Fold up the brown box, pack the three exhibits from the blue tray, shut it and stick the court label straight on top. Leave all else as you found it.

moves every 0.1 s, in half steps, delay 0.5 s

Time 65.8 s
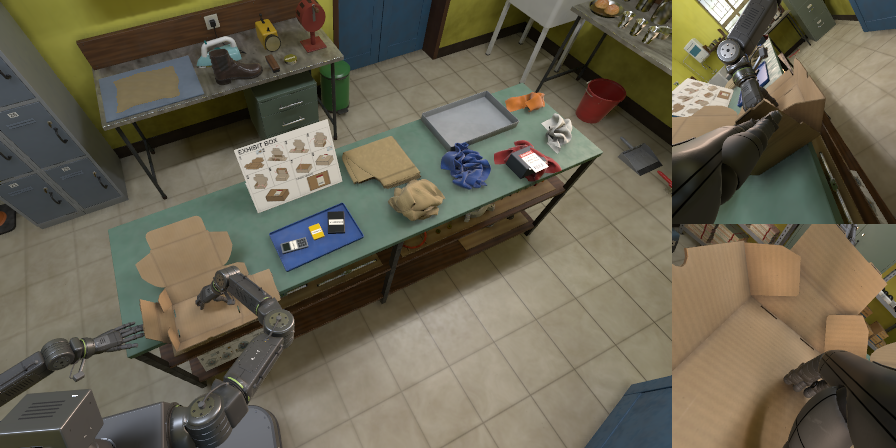C557 R372835373497600501403498475081t513492603i518588605m503589605r489590602l477588585e447776331 L309815327508599506419510442025t547413562i522379581m504371583r486381585l466397571e238761260

L499448521487508518500
L507444526487508518500
L507460519491506514500
hold
Rm503489503
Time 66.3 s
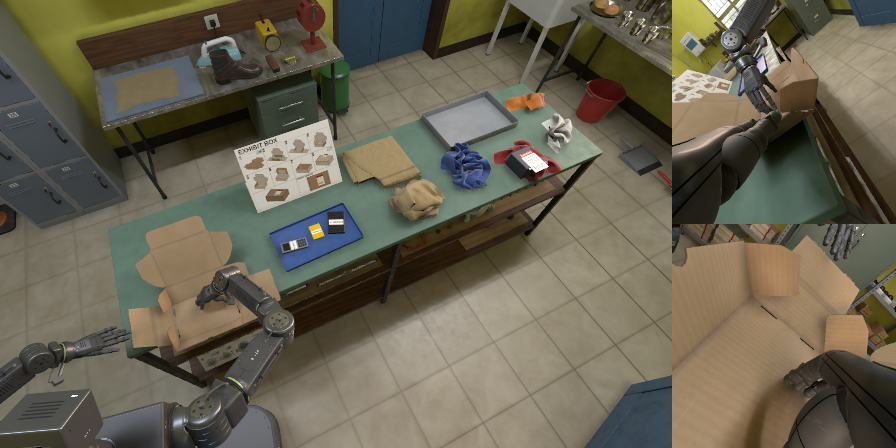C557 R372835373497600501403498475081t513492603i518588605m503589605r489590602l477588585e446776331 L295813324504600503419505442026t547413562i522379581m504369583r486381585l466397571e236757249

hold
hold
hold
hold
hold
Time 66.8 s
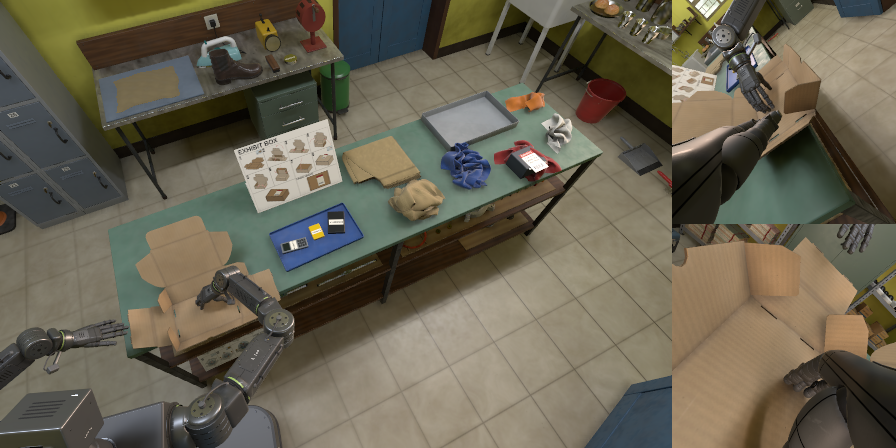C557 R372835373497600501403498475081t513492603i518588605m503589605r489590602l477588585e446776331 L295805328495600497416494446025t547413562i522379581m503371586r486381585l466397571e237756257

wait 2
Rm503489502 Li500501501r500499498
Lt511508505i499505506m500502503
Lt519530519i498512512m500510509r500503502l501501502
Lt510555534i496524519m500524516r502509507l503503504
Lt480574538i496525517m500533516r503521513l506508509
Lt454570525m500526510r503520511l508514512
Lt455548509i499510505l507511509
Rt500502500 Lt475525499m500507501r501506502
Lt490510497r500505501l502503502
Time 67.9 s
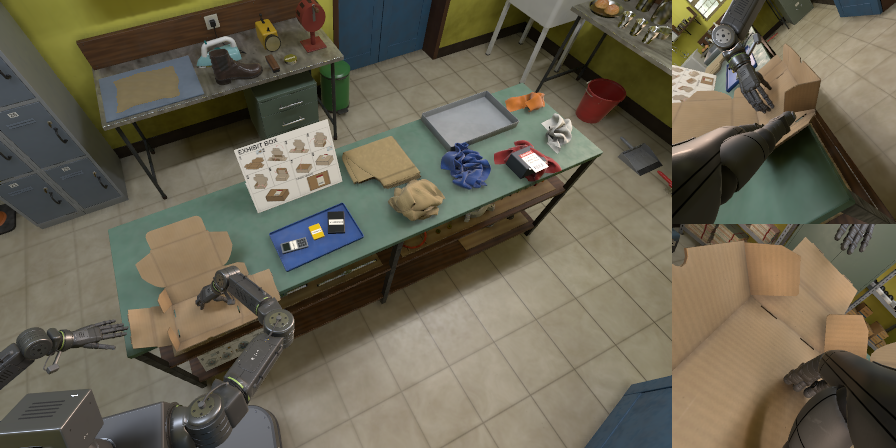C557 R372835373497600501403498475081t513492603i518588605m503590605r489590602l477588585e446776331 L295805328494600497416493446033t561428573i521387590m503378592r486384589l467397572e237756257

Lt495504499
hold
hold
hold
hold
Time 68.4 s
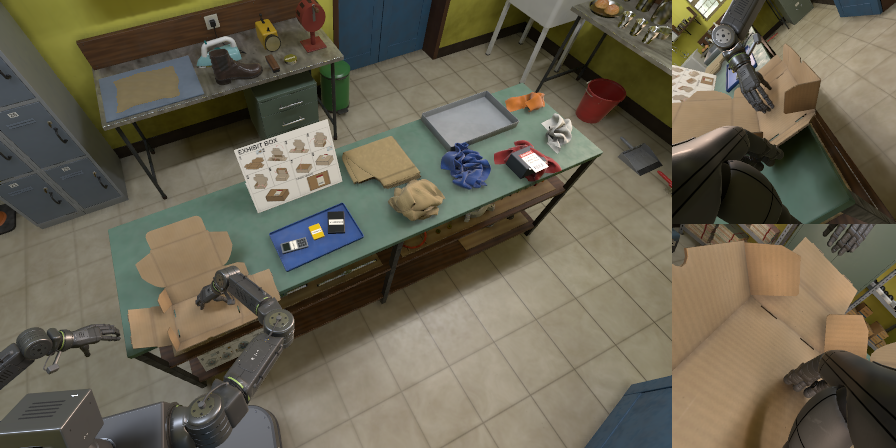C557 R372835373497600501403498475081t513492603i518588605m503590605r489590602l477588585e446776331 L295805328494600497416493446081t517508604i518411604m503409606r489407602l476411585e237756257

hold
Rm503489503
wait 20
Rm503488502
hold
hold
hold
hold
hold
hold
hold
Rm504488503
hold
hold
hold
Rm503488503
hold
hold
hold
hold
